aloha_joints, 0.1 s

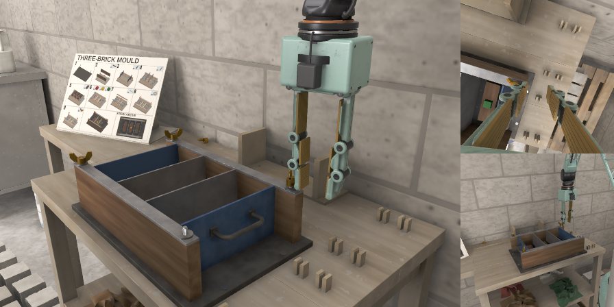R joints 21 37 104 0 39 -25, 737 -274 154, 0 0 -100, 7 -100 0, 48. Torso joints 159. Base. Camera 163 -610 448, 68 65 -35, 69 -73 -2
[0.372, 0.645, 1.814, 0.005, 0.682, -0.444, 0.27, 0.159, 0.000, 0.000, 0.000]

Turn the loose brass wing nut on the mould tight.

[0.374, 0.620, 1.873, 0.005, 0.649, -0.517, 0.27, 0.159, 0.000, 0.000, -0.001]
